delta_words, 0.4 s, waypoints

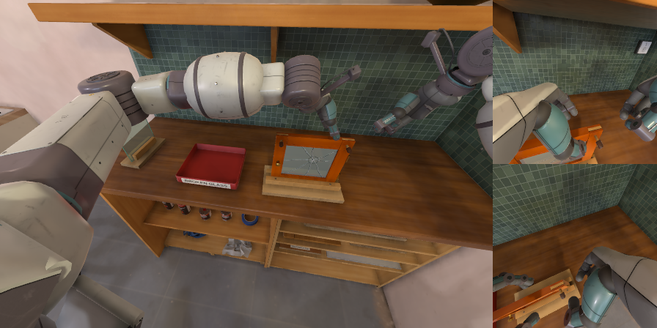R 386 298 457, -62 79 -2, 64 52 56, 22, tips 24 27 134, 25 86 135, 8 54 93. L 277 311 500, 57 82 -8, -14 0 -99, 58, tips 21 -19 153, 30 -97 155, 6 -97 154. Base. Head 22 43. Camera 605, 0 69 73, 100 0 0

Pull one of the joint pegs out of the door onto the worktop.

R right 3 down 14 near 7 tipnear 9 cw 13 tipleft 7 close 4t500503499i500498500m500500499 L up 1 tipaway 0 open 1t500499500i500500500m500500500 B500500500
